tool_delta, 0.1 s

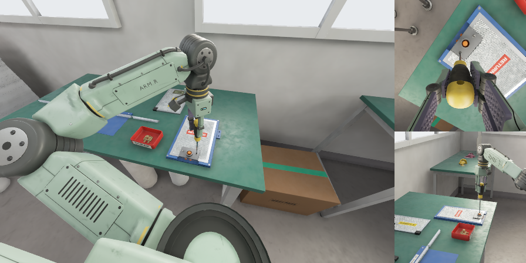R 0 344 336, 0 100 1, -41 -1 91, 31. Base. Head 13 47. Camera 531, 0 73 68, 100 0 0

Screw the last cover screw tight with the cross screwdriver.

R502501481500500496491 B500500500
